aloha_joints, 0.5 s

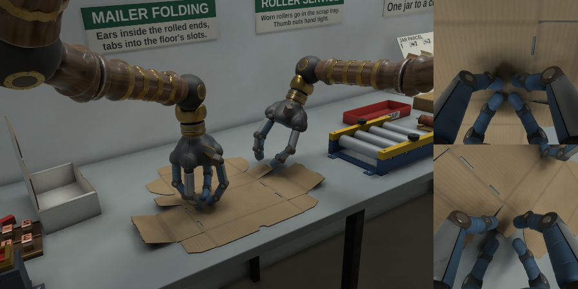R joints 48 32 -64 72 61 -82 8, 687 -188 845, 0 55 -84, 100 0 0, 43, tips 0 -31 179, 31 0 179, 0 31 179, -31 0 179. L joints 27 57 -105 78 62 -73 15, 629 61 816, -7 1 -100, -71 71 5, 26, tips 0 26 175, 19 0 174, 0 -20 173, -20 0 173. Torso joints 527. Base. Camera -94 362 1283, 83 -41 -38, -47 -88 -8
[0.479, 1.000, -1.838, 1.368, 1.088, -1.276, 0.260, 0.13, 0.000, 0.026, 0.175, 0.019, 0.000, 0.174, 0.000, -0.020, 0.173, -0.020, 0.000, 0.173, 0.829, 0.557, -1.111, 1.260, 1.064, -1.433, 0.143, 0.22, 0.000, -0.031, 0.179, 0.031, 0.000, 0.179, 0.000, 0.031, 0.179, -0.031, 0.000, 0.179, 0.527, 0.000, 0.000, 0.000]

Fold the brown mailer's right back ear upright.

[0.488, 0.985, -1.843, 1.360, 1.077, -1.241, 0.248, 0.15, 0.000, 0.026, 0.176, 0.023, 0.000, 0.175, 0.000, -0.024, 0.175, -0.025, 0.000, 0.175, 0.794, 0.533, -1.056, 1.205, 1.169, -1.407, 0.067, 0.22, 0.000, -0.031, 0.179, 0.030, 0.000, 0.179, 0.000, 0.030, 0.179, -0.031, 0.000, 0.179, 0.526, 0.000, 0.000, 0.000]
